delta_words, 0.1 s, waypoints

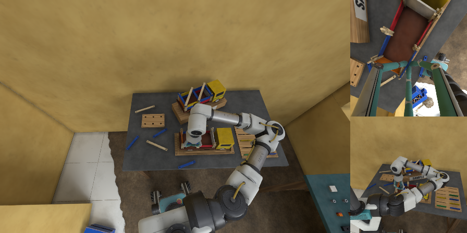R 93 872 303, 0 100 6, 2 6 -100, 1, tips 0 -9 199, 5 3 199, -5 3 198. Base. Camera 1817, 0 87 50, 100 0 0

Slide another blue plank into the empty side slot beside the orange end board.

R down 6 tipaway 0 close 1t500514495i494490497m505489496 B500499500
